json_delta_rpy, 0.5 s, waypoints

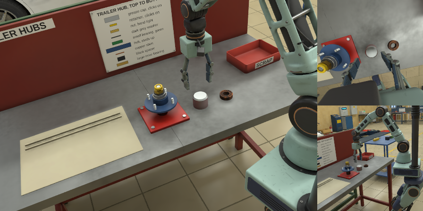R 503 -38 970, 0 1 -100, -26 -97 -1, 80. Base. Camera -215 567 1619, 68 -39 -62, -59 -80 -13

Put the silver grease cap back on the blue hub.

{"arm": {"position": {"x": -4.4, "y": -5.6, "z": -71.7}, "rotation": {"roll": -0.2, "pitch": -0.1, "yaw": 0.0}}, "base": {"forward": 0.1, "left": 0.0, "turn_left": 0.0}}
